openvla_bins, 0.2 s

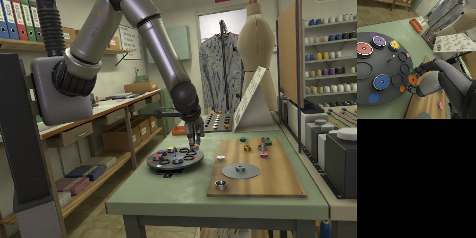R 50 82 810, 11 97 20, 31 -22 92, 23, tips 12 21 104, 20 56 105, 5 56 105, -8 35 47. Base. Camera 304, -11 -97 -20

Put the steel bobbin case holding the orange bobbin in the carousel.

122 132 129 128 125 126 25 128 128 128 128 128 128 128 128 129 128 129 128 128 128 128
